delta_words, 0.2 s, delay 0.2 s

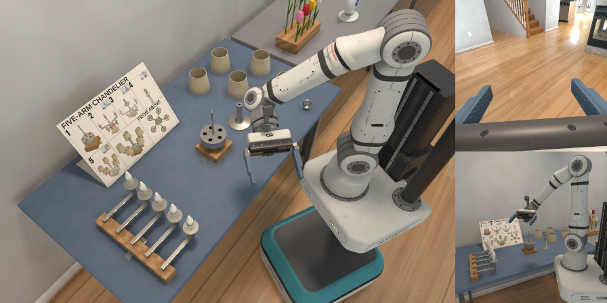R 108 736 483, 15 23 -96, -99 -4 -17, 110. Base. Camera 1157, -2 79 61, 100 2 0

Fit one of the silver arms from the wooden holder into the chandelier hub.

R right 1 tipaway 0 B510500499
